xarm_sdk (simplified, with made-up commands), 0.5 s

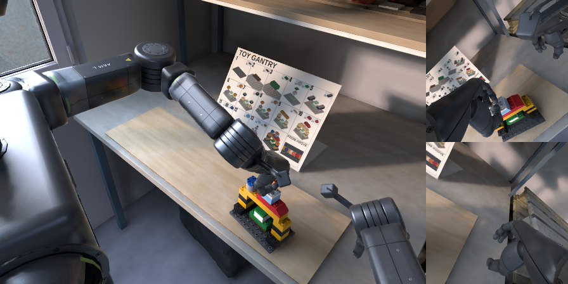R 574 -221 91, 0 0 -100, 100 6 0, 43, tips 16 17 125, 23 76 126, 6 76 125, -10 40 66, -22 39 59. L 462 -13 152, 1 0 -100, -100 -8 -1, 0, tips 17 -39 104, 19 -56 106, 6 -43 74, -10 -40 66, -22 -39 60. Base. Camera 73 -343 705, 43 64 -63, 83 -56 0
right.set_servo_cartesian([573.9, -220.6, 91.0, 180.0, 0.2, 93.7])
right.set_gripper_position(385)
right.move_thumb(15.6, 17.5, 124.5)
right.move_index(23.5, 75.9, 125.5)
right.move_middle(6.1, 75.9, 125.4)
right.move_ring(-10.0, 40.1, 66.1)
right.move_little(-21.6, 39.5, 59.1)
left.set_servo_cartesian([462.2, -13.3, 152.4, -179.3, -0.1, -85.3])
left.set_gripper_position(0)
left.move_thumb(17.4, -38.7, 104.3)
left.move_index(18.8, -56.2, 106.0)
left.move_middle(6.2, -43.5, 74.4)
left.move_ring(-10.0, -40.1, 66.3)
left.move_little(-21.6, -38.9, 60.0)
base.move(0.0, 0.0, 0.0)

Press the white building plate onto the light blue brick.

right.set_servo_cartesian([576.0, -221.0, 89.6, 180.1, 0.1, 93.7])
right.move_thumb(15.5, 17.6, 124.5)
right.move_index(23.4, 75.9, 125.5)
right.move_middle(6.1, 76.0, 125.4)
right.move_ring(-10.1, 40.1, 65.5)
right.move_little(-20.9, 39.5, 58.5)
left.set_servo_cartesian([463.4, -12.7, 152.2, -180.0, 0.2, -85.3])
left.move_thumb(18.2, -45.8, 102.3)
left.move_index(20.0, -49.6, 103.7)
left.move_middle(6.3, -43.5, 69.1)
left.move_ring(-10.0, -40.1, 61.3)
left.move_little(-20.1, -38.9, 55.4)
base.move(0.1, 0.0, 0.0)
